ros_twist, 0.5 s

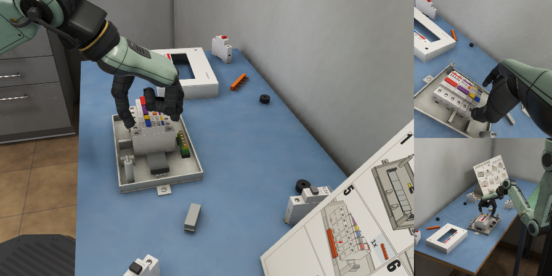R 227 -410 94, 1 0 -100, 69 -72 1, 43, tips 19 14 148, 19 98 150, 8 53 83, -13 51 74. Base. Camera -196 -732 451, 71 35 -61, 46 -89 3

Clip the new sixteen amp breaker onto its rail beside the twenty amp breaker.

twist: {linear: {x: -0.007, y: -0.237, z: 0.018}, angular: {x: -0.12, y: 0.12, z: -0.11}}
gripper: {position: 0.044}
thumb: {thumb_x: 0.000, thumb_y: 0.000, thumb_z: 0.000}
index: {index_x: 0.000, index_y: 0.000, index_z: 0.000}
middle: {middle_x: 0.000, middle_y: -0.003, middle_z: 0.008}
ring: {ring_x: 0.000, ring_y: -0.005, ring_z: 0.008}
cmd_vel: {linear: {x: 0.000, y: 0.000}, angular: {z: 0.000}}
